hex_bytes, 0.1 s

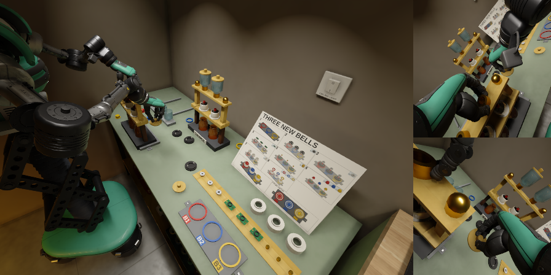R -220 486 737, 0 100 0, 63 0 78, 7, tips 15 33 124, 24 54 126, 6 56 125, -10 43 56, -22 41 51. L -341 392 825, 1 100 0, -99 1 -10, 21, tips 15 -27 125, 24 -61 126, 6 -65 125, -10 -43 56, -22 -41 51. Base. Camera 1443, 3 62 78, 100 -4 0

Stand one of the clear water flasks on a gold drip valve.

800800800800800800FFF8008008008008008008008008008008008008008008007F37FE7F4800800800C38800800800800800800800800800800800800800800800800800800
